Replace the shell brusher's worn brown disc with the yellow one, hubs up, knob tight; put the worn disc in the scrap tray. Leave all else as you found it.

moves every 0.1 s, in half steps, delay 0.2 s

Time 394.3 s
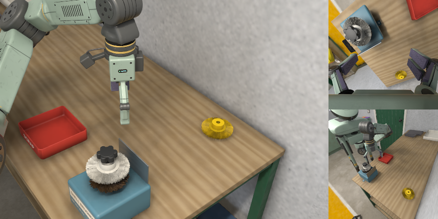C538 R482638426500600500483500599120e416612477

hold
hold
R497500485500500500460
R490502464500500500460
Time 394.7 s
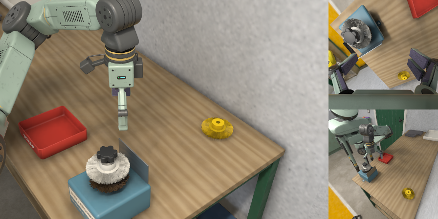C538 R482641425500600500488500599120e417614478

R484504440500498500460
R479506423500498500460
R476508417500498500460e518466477
R476512419498498500463e532480479
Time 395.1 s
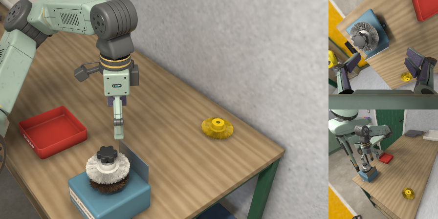C538 R480642417500600501487499599105e418612476

R484522442e541510495
R493534468e534524504
R498538489
R498532498
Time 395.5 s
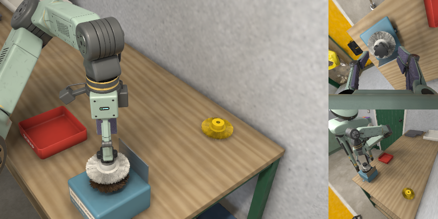C538 R476645402500600501486500599069e425608473

R500518500
hold
hold
hold
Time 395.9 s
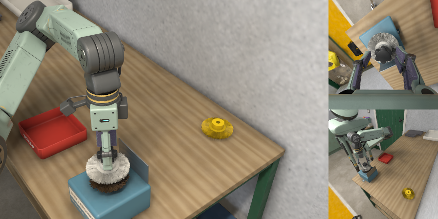C538 R475651402500600500486500599064e426612474

R498500500500498500490
R498500500500498500469
hold
hold
hold
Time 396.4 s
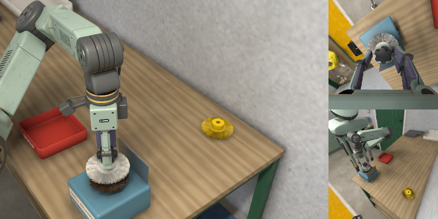C538 R475651401500600500485500599053e426612474

hold
hold
R500500500500496500500
R500500500500474500490
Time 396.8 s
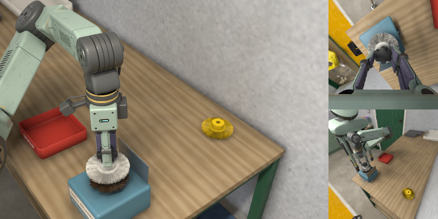C538 R475651402500600500485500599041e426612474

R500500500500448500500e494492497
R500500500500418500500e500500500
R500500500500392500500e506504501
R500500500500380500500e502500500
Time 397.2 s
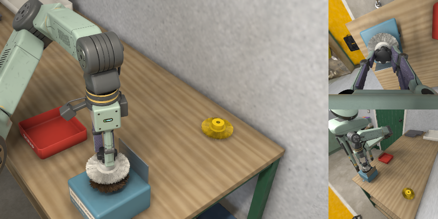C538 R475651401500600500460500592040e425610474

R500500500500380500500e498498500
R500498500500378500500e500500500
R500498500500380500500e500500500
R500498500500380500500e502504502
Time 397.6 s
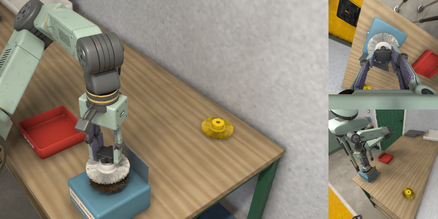C538 R475651401500600500409500541040e425610474

R500498500500378500500e500502502
R500498500498380500500e494496499
R498498500500378500500e498500502
R498496500500376500500e498500502
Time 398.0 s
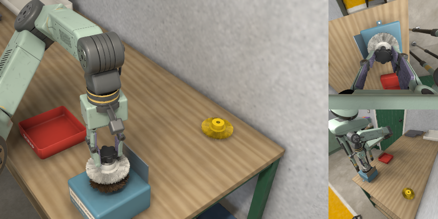C538 R475651401500600500410500456040e426611474

R498496500500376500500e502504502
R498496500500380500500e500500500
R498496500500378500500e494494499
R498496500500378500500e498498500
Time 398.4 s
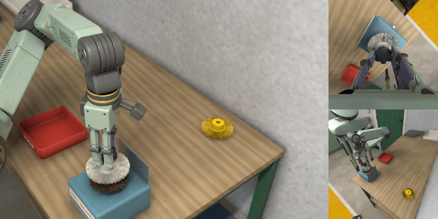C538 R475651402500600500487500401040e425610474

R498496500500378500500e498498500
R498496500500380500500e502502500
R498494500500376500500e500498500
R498494500500380500500e492488497
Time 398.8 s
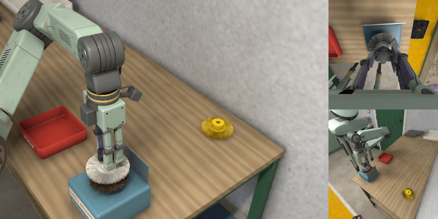C538 R475651402500600500559500420040e425610474

R498494498500386500500e481474491
R498494498500428500500e485480491
R498494498500470500500
hold
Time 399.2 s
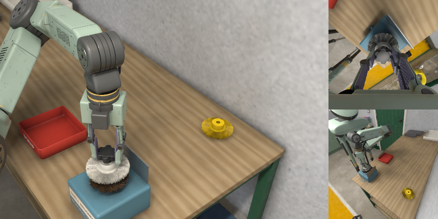C538 R475651402500600500600500500040e423608473

hold
R500498498500502500514
R500500498500510500500
R500500500500550500500
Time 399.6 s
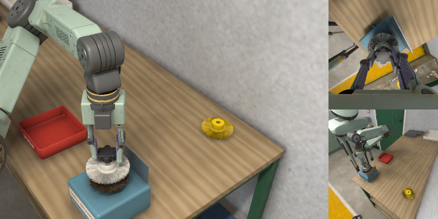C538 R475651402500600500600500506040e422607473

R500500500500592500500e551562519
R500502500500616500500
R500502500500622500500e545552508
R500500500502620500500e516516503
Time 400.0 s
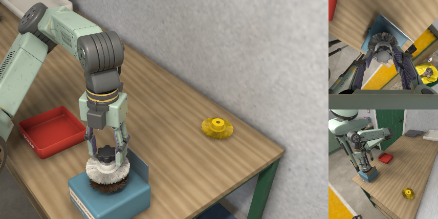C538 R475651401500600499593500463054e428613475

R498500500502622500500e502500500
R500500500500618500500e500500500
R500500500500622500500e502504500
R500500500500622500500e498498500
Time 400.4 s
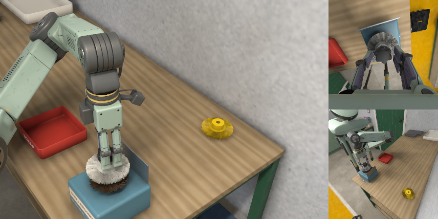C538 R475651401500600500541500409054e433620476

R500500500500622500500e498498500
R500500500500620500500e502502500
R500500500500620500500e498496500
R500500500500618500500e496496501
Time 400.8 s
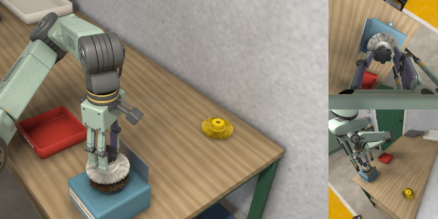C538 R475651401500600500446500416054e433620476

R500500500500620500500e502502500
R500500500500622500500e506508501
R500500500500622500500e500500500
R500500500500620500500e498498500
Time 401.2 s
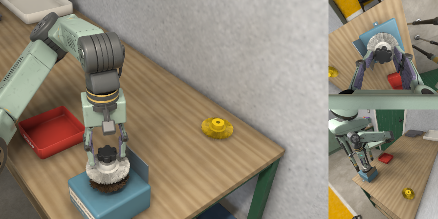C538 R475651401500600500403500475054e434620476

R500500500500622500500e500500500
R500500500500620500500e500500500
R500500500500618500500e498498500
R500500500500622500500e498498500
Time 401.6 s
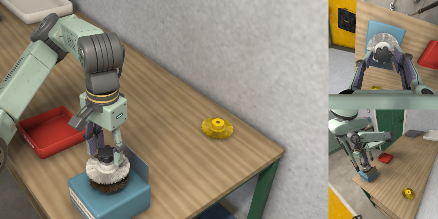C538 R475651401500600500426500567054e434620476

R500500500500620500500e500500500
R500500500500618500500e502502500
R500500500500612500482e506506499
R500500500500572500500e504504499
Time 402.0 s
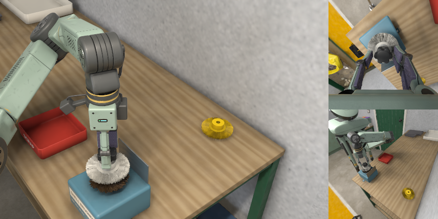C538 R475651401500600500504500600054e434620476

hold
hold
hold
hold
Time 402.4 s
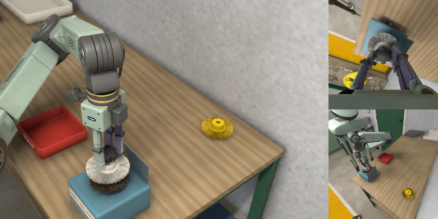C538 R475651402500600500545500589041e434621476

R500500500500492500495
R500498500500452500500
R500498500500408500500e447438491
R500498500500384500500e446436486
